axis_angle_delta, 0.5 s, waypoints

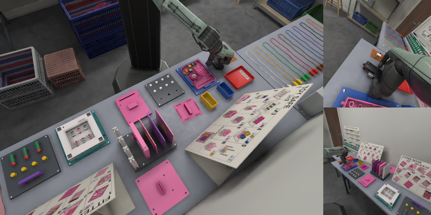R 273 482 12, 0 0 -100, -49 87 0, 27, tips 22 24 129, 22 89 130, 8 52 89, -13 48 79. Base. Camera 956 258 770, -45 -4 -89, -12 99 1

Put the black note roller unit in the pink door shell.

position: 0.0 0.0 0.0; gripper: 0.6; thumb: 0.1 0.8 -0.2; index: 0.1 -0.9 -0.2; middle: 0.0 0.0 -0.4; ring: 0.0 0.0 -0.3
base: 0.0 0.0 0.0
